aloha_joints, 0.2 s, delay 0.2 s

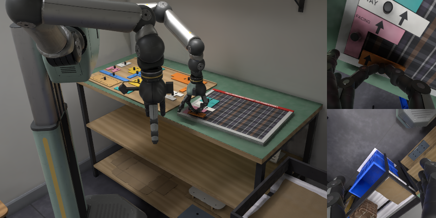R joints 3 126 -6 115 -72 32 27, 383 -501 339, 0 0 -100, 0 100 0, 126, tips 0 -75 145, 23 74 147, 0 74 147, -23 74 147. L joints 88 17 -112 81 -67 2 -45, 558 93 52, 0 0 -100, 95 -33 0, 7, tips 0 14 144, 23 -78 145, 0 -11 146, -23 -81 144. Torso joints 800. Base. Camera 425 -1391 873, -2 88 -48, 100 -1 -5
[1.542, 0.304, -1.962, 1.418, -1.170, 0.031, -0.777, 0.06, 0.000, 0.014, 0.144, 0.023, -0.078, 0.145, 0.000, -0.011, 0.146, -0.023, -0.081, 0.144, 0.059, 2.201, -0.101, 2.001, -1.250, 0.553, 0.471, 1.00, 0.000, -0.075, 0.145, 0.023, 0.074, 0.147, 0.000, 0.074, 0.147, -0.023, 0.074, 0.147, 0.800, 0.000, 0.000, 0.000]

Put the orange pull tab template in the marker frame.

[1.540, 0.307, -1.964, 1.413, -1.170, 0.038, -0.788, 0.00, 0.000, -0.008, 0.133, 0.023, -0.078, 0.145, 0.000, 0.020, 0.127, -0.023, -0.081, 0.144, 0.058, 2.201, -0.101, 2.001, -1.250, 0.553, 0.471, 1.00, 0.000, -0.075, 0.145, 0.023, 0.074, 0.147, 0.000, 0.074, 0.147, -0.023, 0.074, 0.147, 0.800, 0.000, 0.000, 0.000]
